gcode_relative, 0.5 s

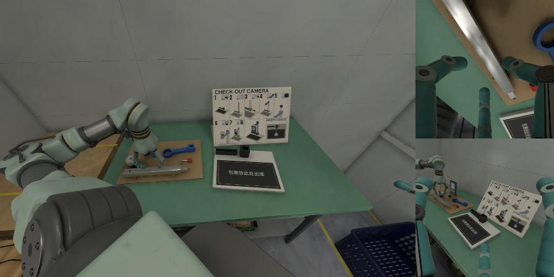R 536 -173 346, 8 99 9, 94 -4 -35, 142, tips 0 -82 147, 71 41 147, -71 41 147. L 252 504 101, 0 0 -100, 71 71 0, 55, tips 0 36 147, 31 -18 146, -30 -18 146. Base. Head 41 41. Camera 88 56 597, 57 49 -66, 65 -76 0

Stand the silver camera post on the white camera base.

T2 G91 G1 X0.3 Y0.1 Z-3.1 A0.0 B0.0 C0.0 S55.9
